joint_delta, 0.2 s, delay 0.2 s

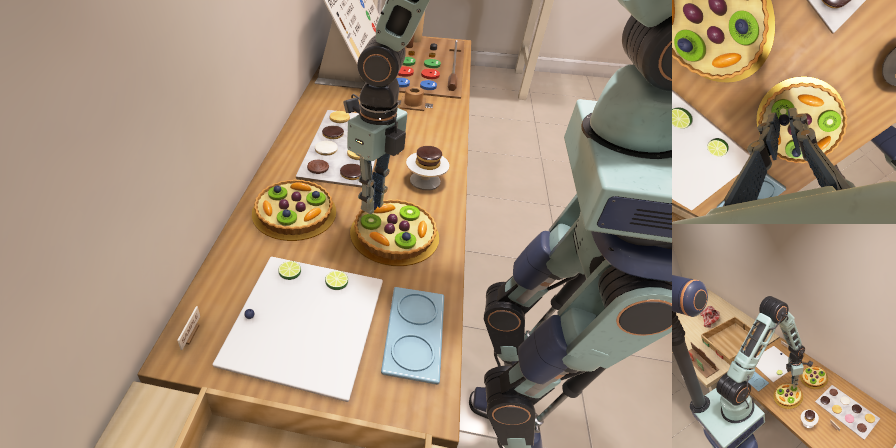R joints -6 39 -4 121 7 20 26, 432 15 82, 0 0 -100, -49 -87 0, 17. Torso joints 427. Base. Camera 336 775 678, 16 -74 -65, -97 -22 1

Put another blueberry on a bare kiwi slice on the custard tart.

R507537507487504480496499 B500500500
